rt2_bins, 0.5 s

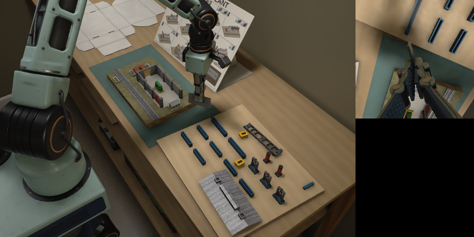R 512 115 121, 0 0 -100, -83 -55 0, 2. Base. Camera 22 -524 871, 37 58 -73, 83 -55 -2

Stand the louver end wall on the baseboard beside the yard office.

0 116 157 138 128 129 196 255 128 128 128
